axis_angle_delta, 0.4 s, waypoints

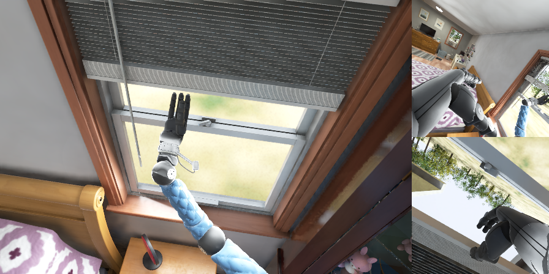R 441 -701 1656, -7 -40 91, 6 -91 -40, 46, tips 17 16 123, 26 78 125, 6 78 125, -15 78 121. L 288 101 1609, 11 -94 -33, -99 -8 -12, 96, tips 17 13 122, 29 -106 124, 6 -107 125, -18 -107 121. Camera 326 -73 2229, 4 -66 -75, -99 -13 6

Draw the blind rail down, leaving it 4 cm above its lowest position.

right position: -0.1 -0.6 3.5; rotation: 0.03 0.97 -0.25 5.4; gripper: 4.6; thumb: 0.0 0.0 0.0; index: 0.0 0.0 0.0; middle: 0.0 0.0 0.0; ring: 0.0 0.0 0.0
left position: 0.0 0.0 0.0; rotation: -0.45 -0.89 -0.04 0.1
